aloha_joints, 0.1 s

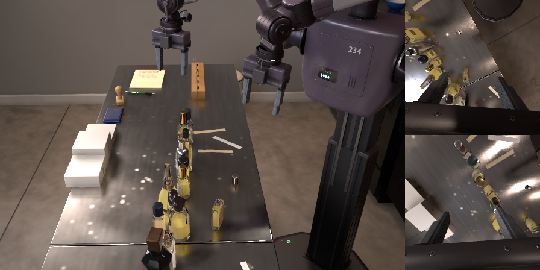R joints -2 136 3 105 -71 44 99, 417 -428 325, 5 2 -100, -29 96 1, 74. L joints 157 -4 -132 96 -26 59 -148, 435 -66 339, 3 -6 -100, -16 98 -7, 77. Torso joints 839. Camera 1227 480 855, -61 -58 -54, -69 72 0
[2.743, -0.064, -2.298, 1.678, -0.460, 1.024, -2.579, 0.70, -0.026, 2.376, 0.053, 1.835, -1.235, 0.768, 1.734, 0.68, 0.839]

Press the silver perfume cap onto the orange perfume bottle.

[2.691, 0.015, -2.213, 1.749, -0.542, 0.881, -2.427, 0.42, -0.031, 2.366, 0.099, 1.891, -1.153, 0.750, 1.590, 0.44, 0.840]
